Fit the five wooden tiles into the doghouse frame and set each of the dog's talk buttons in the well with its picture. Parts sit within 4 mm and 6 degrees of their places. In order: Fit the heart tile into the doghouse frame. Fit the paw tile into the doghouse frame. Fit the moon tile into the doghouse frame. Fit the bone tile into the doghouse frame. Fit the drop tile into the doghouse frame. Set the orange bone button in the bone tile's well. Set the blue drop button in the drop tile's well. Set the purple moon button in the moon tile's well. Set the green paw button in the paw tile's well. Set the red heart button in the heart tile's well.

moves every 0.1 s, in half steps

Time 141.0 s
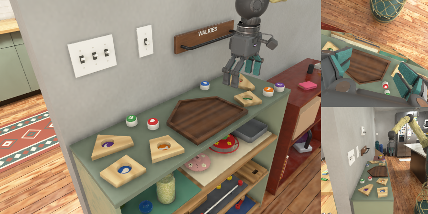C531 R562586431499600500426500433112e672480430

hold
B505500502
B518500508
B533500514
B544501519
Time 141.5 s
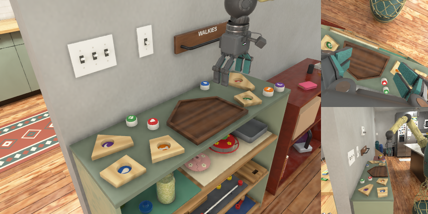C531 R554585434499600501427500431112e665480435

B549501522
R497500498 B547501520
R503498497 B539501516
B526500511
hold
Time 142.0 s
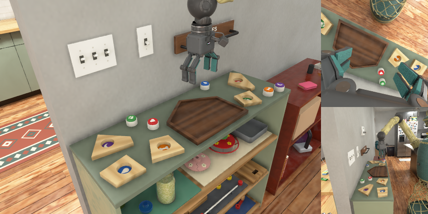C531 R530586443500600500432500427112e641480451

hold
hold
R497500500
hold
hold
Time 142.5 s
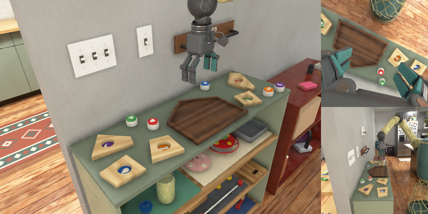C531 R530586443500600500432500427112e640481451

hold
hold
hold
R508506512498512499460
R520510526498528499460
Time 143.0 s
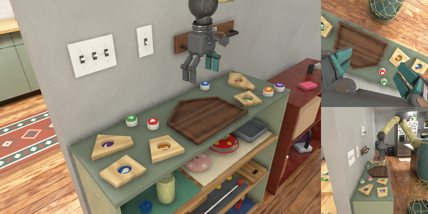C531 R531587445500600499427500431109e641480451

R532516542498544499460
R542522555497558497460e524492494
R546526562497566497463e524492497
R548528566494568498500
R548528566496570499500
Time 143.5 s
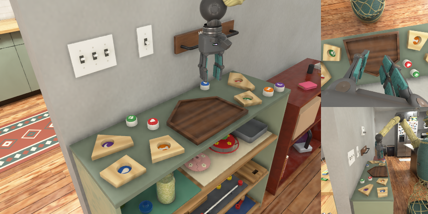C531 R543593461500600495401499483040e647478450

R549528565496570499500
R548526564496568499500e520494496
R548526566497568500500e518496497
R550528568496570502500
R547528565496570502500
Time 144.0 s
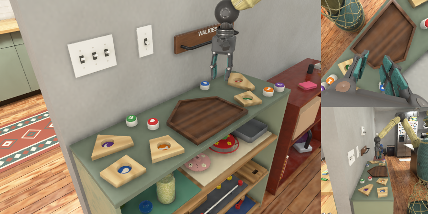C531 R557601479495599491412500548040e652476449

R547528565496568502500
R547526565497568503500e507496495
R548526566499570504500e507498495
R548528566499570504500e498498493
R548528566499568504500e492498493
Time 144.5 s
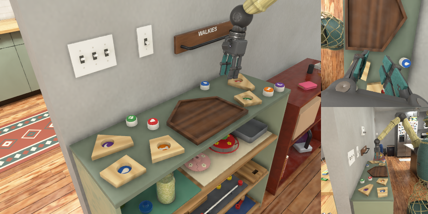C531 R570609498485599494461500592040e654476448

R545528567500568503500e487498494
R548528566500570503500
R548528566502570504500
R548526566503568505500
R547526565503568505500
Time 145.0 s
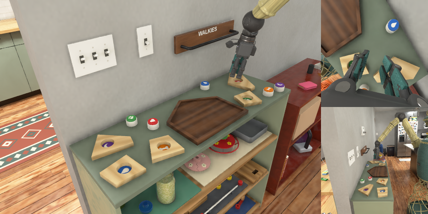C531 R584617517480598505527500596040e649476447

R545528564502566504500e465508501
R542526558503560503500e462510504
R534524549504550501500
R525522535504538501500
R514520520503522500500e460510500
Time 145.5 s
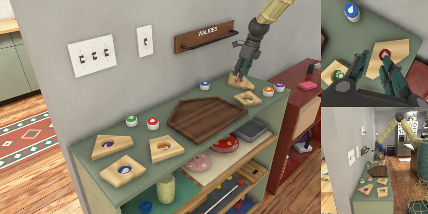C531 R593624530482597516568500573040e640479448

R508520509501510498500e466510499
Re482506500
R498504499502500501500
hold
R501500498500500500500
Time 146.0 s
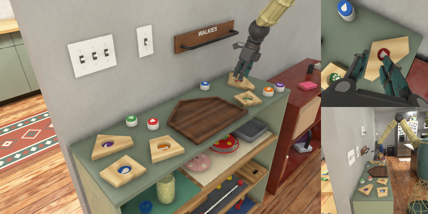C531 R594626531482597517570500571040e636480449

R497500500
R484506510500498500500
R472512520500496500500
R465522528500496500500
R462528528500496500500
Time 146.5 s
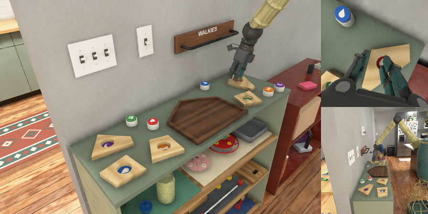C531 R588630536482597516568500573040e632484452

R475532516500496500500
R492530506
R500518500
R500508497
R500502497
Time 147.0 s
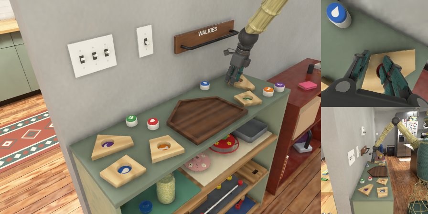C531 R585636537482597516567500574040e630488457

hold
R500500500500500500477
hold
hold
hold
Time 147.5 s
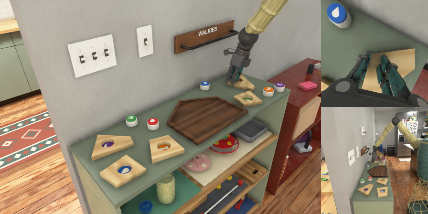C531 R585635537482597517567500574026e629488457

hold
hold
R503480497
R508458488
R515438462500490500500
R516430437500478500500
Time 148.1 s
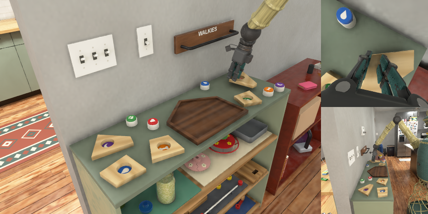C531 R587628534481597516565500576025e633483451

R494450428500458500500e562462469
R463478433500440500500e558486501
R447496440498430499500e547502520
R441500440498430499500e539510529
R441498440500430500500e532514533
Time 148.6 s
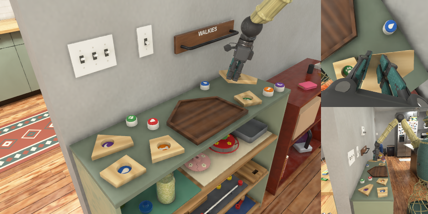C531 R580621518477597506523500597025e647479450

R442498438500430500500e524518537
R442500441500430500500
R441500443499430501500
R442498441499430502500
R444500440500430500500
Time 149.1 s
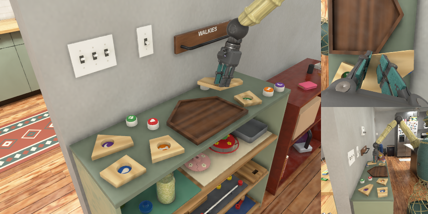C531 R562621500479597489451500587025e650484459

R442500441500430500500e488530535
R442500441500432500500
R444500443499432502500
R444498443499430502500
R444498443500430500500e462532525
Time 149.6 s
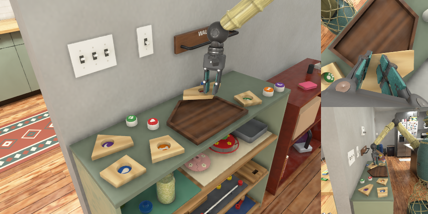C531 R547621483491597478407500538025e643492467

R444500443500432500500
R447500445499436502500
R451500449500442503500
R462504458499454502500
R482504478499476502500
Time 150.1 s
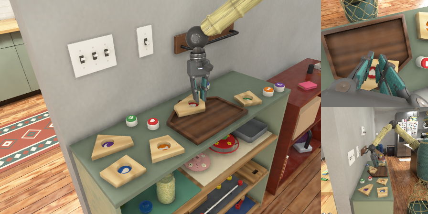C531 R534621470503597477401499484017e630499470

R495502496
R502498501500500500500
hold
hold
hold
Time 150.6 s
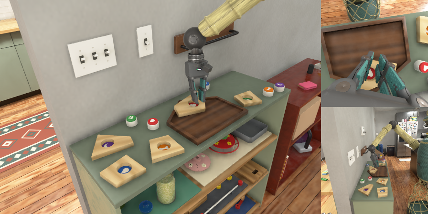C531 R533622469505597477402500478017e629499470

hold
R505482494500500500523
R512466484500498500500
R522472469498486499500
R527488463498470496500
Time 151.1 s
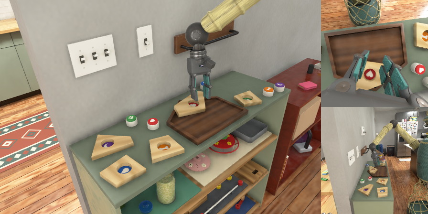C531 R536617465506597477403500474040e632496468

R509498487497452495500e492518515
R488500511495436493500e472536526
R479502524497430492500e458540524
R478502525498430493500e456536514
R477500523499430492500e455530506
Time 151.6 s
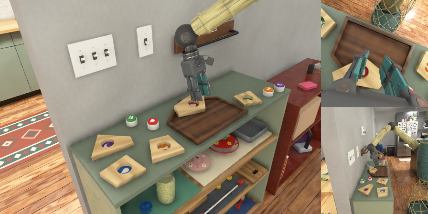C531 R534617468524596483434503425040e625504472

R479500521499428492500e455526500
R477502523501428493500e460520497
R479500524504430493500e464516495
R477498523504430493500e470512492
R476500524505430494500e475508492
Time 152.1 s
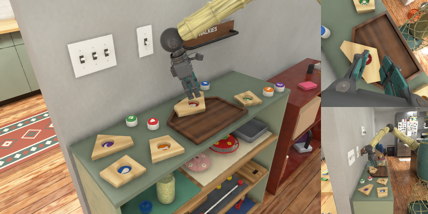C531 R528617474536593505496507400040e615509472

R476502524507428495500e483504493
R477500523507428495500e490500494
R479500524507432495500e495498496
R479500521505440497500e503498500
R483502517504450498500e506498502
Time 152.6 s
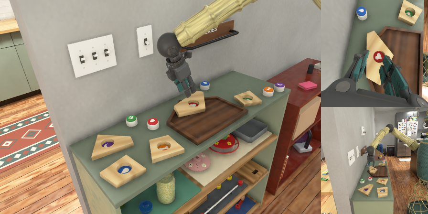C531 R521617481528591532557511419040e612510471

R487506512506460500500e507498504
R493512508504474501500e503502503
R497516503502488501500
R499510502
R498502499500500500500
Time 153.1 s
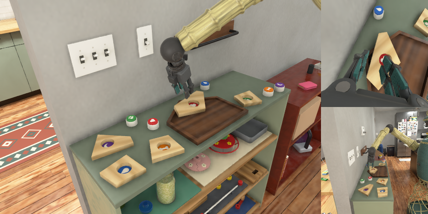C531 R519620483520590539573513433040e613511472

hold
hold
R512508511
R524516521500500503500
R529522525
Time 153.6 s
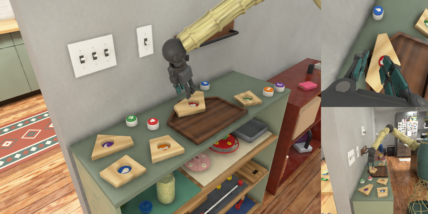C531 R521621484520590539573513433040e615511473

R529526525e521510521
R517530515e508514518
R505530504e498512509
R500520500
R500508497
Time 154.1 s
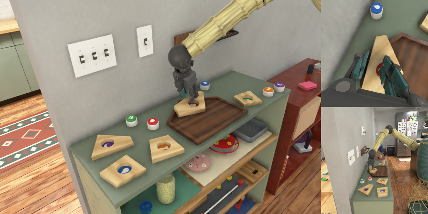C531 R525629489519590539573514433040e616514476

R500502500
hold
R500500500502500501477
hold
hold
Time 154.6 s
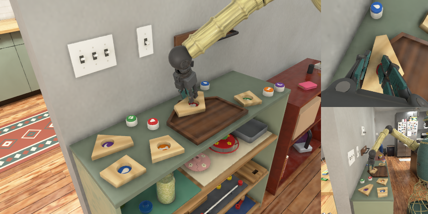C531 R526629489519590540573515433026e616513476

hold
hold
hold
R501478496
R505456488498498499500
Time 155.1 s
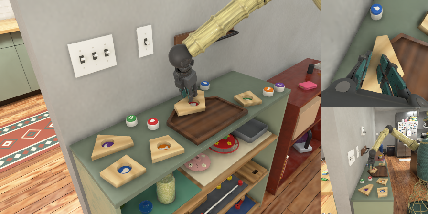C531 R526626488519590540573514433026e617512476

R509440463497490497500e528470490
R506440442495482496500e525470487
R477468442492468491500e494492489
R443500455489458488500e461518495
R436522470491460486500e450530499
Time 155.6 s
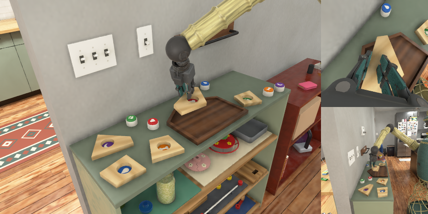C531 R519618476515591539589505455025e617509473

R448522478492468491500
R471520485495480496500
R488518492499490499500
R496512499
hold
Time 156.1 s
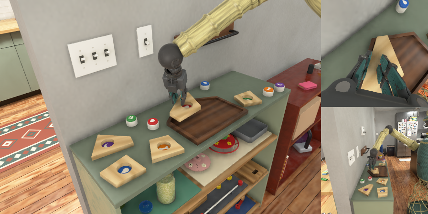C531 R513623473513592538594500467025e610514473

hold
hold
hold
R503506497500498497500
R505514497500496497500
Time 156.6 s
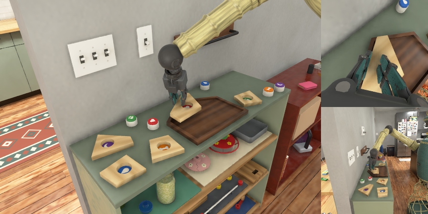C531 R514624473514591538595499468025e609514473

R504516498
R501516498
R500518497e495512506
R500518497
R500516500
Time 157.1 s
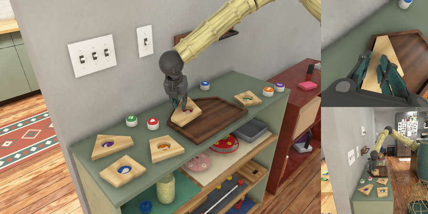C531 R514630473514591538595499468025e608516473

R500512500
R497510500
R494508500
R494508500
R497506500
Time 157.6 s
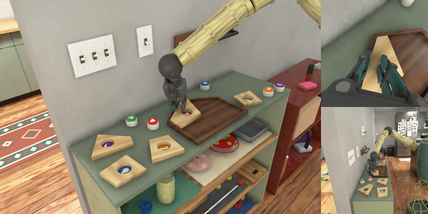C531 R513632473514591538595499468025e606518474

hold
hold
R499504502500500500514
hold
hold
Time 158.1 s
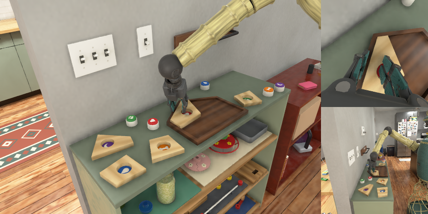C531 R513633473513591538595499468040e606518474

hold
R500488497
R500470500
R512450505500504500496e526480501
R536436513500510500500e547470507
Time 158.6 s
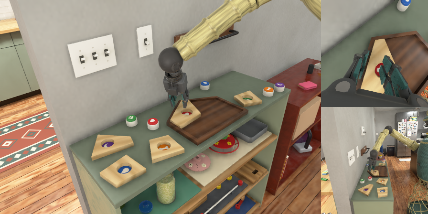C531 R515625474514591538594499466040e609515473

R567446524500520500500e564466512
R591474533500528500500e573474519
R604496539500532500500e577482525
R607502541500532497500e578486526
R609504540500532497500e580490525
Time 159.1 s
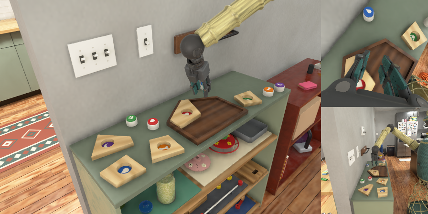C531 R541620484523592533582500443036e629508479

R609504540501534498500e582492522
R609504540501534498500e585494522
R609504540500534500500e586498520
R603504537500532500500e585500516
R597504535500530497500e579502513
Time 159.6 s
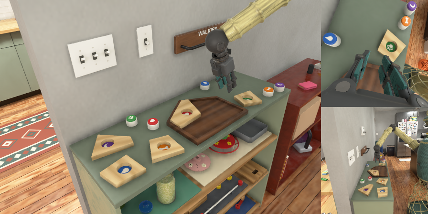C531 R570621494531592525561501421036e654507485

R583506530500526497500e566504510
R564508524501520498500e553506509
R545512516501514498500e533506508
R523514507
R507514501
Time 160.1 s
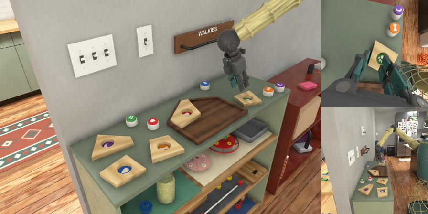C531 R583624499535592520550500413036e666509487

R500506500
R500500500500502500500
hold
R498500499500500500500
hold
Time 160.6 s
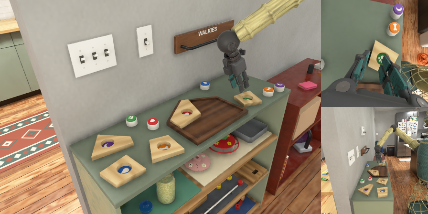C531 R583625499535592520549500413036e666509487

hold
R498498499
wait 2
R512508505
R525516514
R534526519500502500500
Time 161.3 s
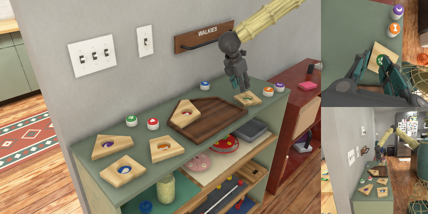C531 R586626501535591520549500413036e667510488

R534532519e525520514
R520532510e512520513
R507528504
R500518500
R498508499
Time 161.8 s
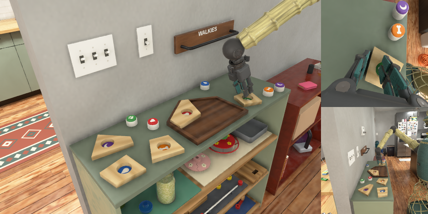C531 R590634504535591520548500412036e670514491

R500502497
hold
R498500499500500500477
hold
hold
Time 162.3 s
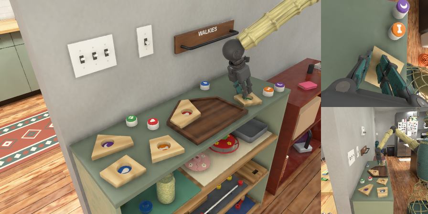C531 R590635503535591520548500412022e669514491

hold
hold
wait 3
R503500500
hold
hold
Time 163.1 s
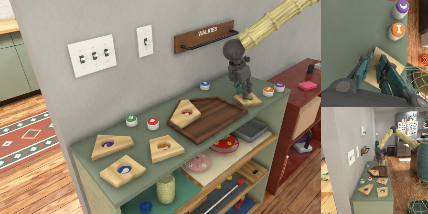C531 R591635504535592520548500412021e670514491

hold
R498478499
R495454496500502500500e513484488
R479436479500510500500e500474482
R462432458500522500500e473468476
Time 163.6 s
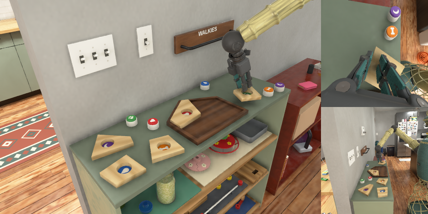C531 R588624501536592518543501410021e671510488

R438454437500534497500e436470476
R421480420498542499500e408478477
R415496412500546500500e401484476
R417500413500546500500e405490475
R417502413499546501500e409496476
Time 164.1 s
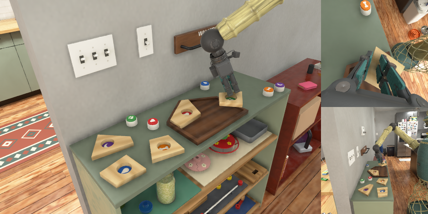C531 R567620478541591502505501400021e648504481

R415502412499548502500e413498474
R415500412499548502500e417498473
R417500413499546502500e424500471
R421502417499544502500e430502470
R426504424499540502500e439504473
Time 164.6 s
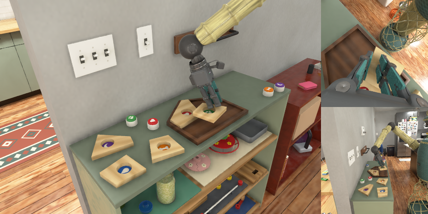C531 R544620455538591485463500407021e626503472

R439504439499534502500e452504479
R454506452499528502500e464504484
R473512471499516502500e475506492
R488516487499508502500e487508499
R497512497e495506503
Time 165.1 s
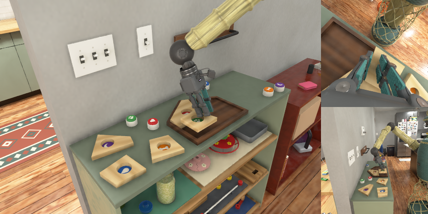C531 R535623446534591478447500415021e616505468

Re499502502
R500498500
hold
R498500499
R501506498502500501500
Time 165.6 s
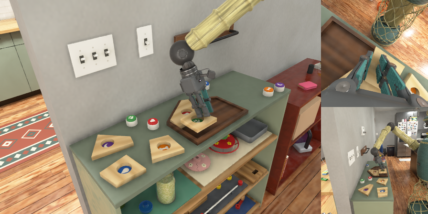C531 R535623446534592478447499415021e616505468

R503512497503500503500
R501514498503500503500
R500516500
R500516500
R500514500
